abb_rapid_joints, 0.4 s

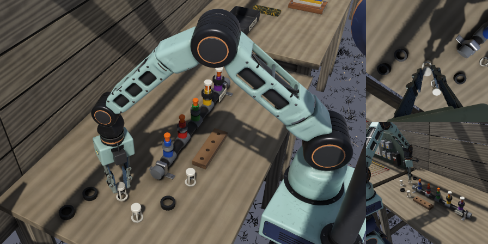R joints -24 42 -4 95 4 43 46, 524 192 74, 0 0 -100, -48 -88 0, 28. Torso joints 416. Base. Camera -74 765 1004, 41 -63 -65, -84 -54 -1
MoveAbsJ [-24.4,41.7,-4.5,95.3,4.5,42.8,46.4], vmax, fine, tool0;
g_MoveTo 28.4;
Set_torso [415.8];
Set_base [0.0,0.0,0.0];

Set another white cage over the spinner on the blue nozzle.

MoveAbsJ [-21.6,32.8,-5.2,98.1,3.8,49.2,43.2], vmax, fine, tool0;
g_MoveTo 25.6;
Set_base [0.0,-0.1,0.0];
